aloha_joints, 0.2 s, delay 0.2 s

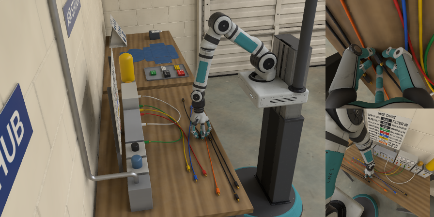R joints -6 42 126 32 14 54, 435 74 18, -3 13 -99, 18 -98 -13, 37, tips 0 -31 146, 23 -7 146, 15 20 146, -15 20 146, -28 -9 146. Torso joints 774. Base. Camera 805 1659 1118, -9 -87 -49, -99 13 -5
[-0.105, 0.739, 2.205, 0.564, 0.252, 0.946, 0.24, 0.000, -0.031, 0.146, 0.023, -0.007, 0.146, 0.015, 0.020, 0.146, -0.015, 0.020, 0.146, -0.028, -0.009, 0.146, 0.774, 0.000, 0.000, 0.000]

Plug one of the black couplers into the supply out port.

[-0.106, 0.743, 2.206, 0.577, 0.240, 0.934, 0.08, 0.000, -0.022, 0.143, 0.015, -0.004, 0.141, 0.010, 0.013, 0.141, -0.010, 0.013, 0.141, -0.017, -0.005, 0.142, 0.774, 0.000, 0.000, 0.000]
